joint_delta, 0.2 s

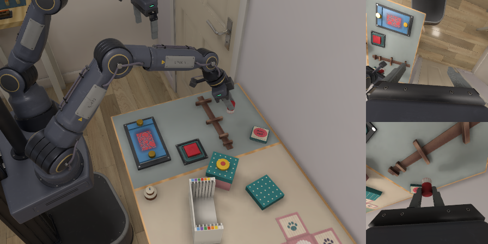R joints -21 54 -40 60 -7 48 40, 695 -284 954, 37 -30 -88, 62 79 0, 26. L joints -34 45 -4 37 -15 108 28, 521 20 1177, 0 0 -100, 0 100 0, 110. Torso joints 480. Base. Camera 101 -877 1794, 35 55 -76, 84 -54 0

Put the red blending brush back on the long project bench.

R582573549329520552437474 L500500500499500501500500
